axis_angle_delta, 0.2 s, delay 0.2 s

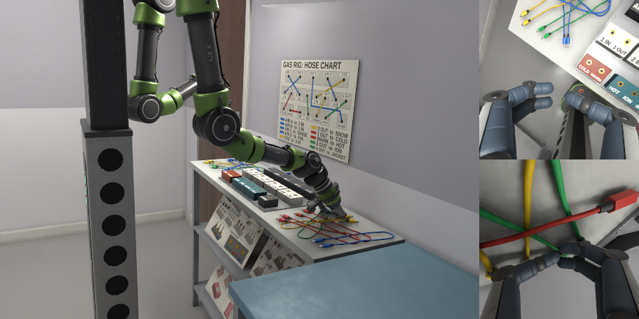R 592 -170 857, 54 38 -75, -26 92 28, 0, tips 0 -8 129, 12 10 130, -12 4 130. L 357 339 1062, 0 30 -95, 46 -85 -27, 16, tips 0 17 129, 12 -16 131, -12 -16 131. Base. Camera -215 -1118 1334, 41 88 -24, 91 -42 3

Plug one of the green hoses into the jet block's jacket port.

right position: 0.0 0.0 0.9; thumb: 0.0 0.6 -0.3; index: 0.0 -0.5 -0.1; middle: 0.0 -0.2 -0.1
left position: 0.0 0.0 0.0; rotation: -0.95 0.28 0.14 0.1; gripper: 1.6; thumb: 0.0 0.0 0.0; index: 0.0 0.0 0.0; middle: 0.0 0.0 0.0
base: 0.0 0.0 0.0
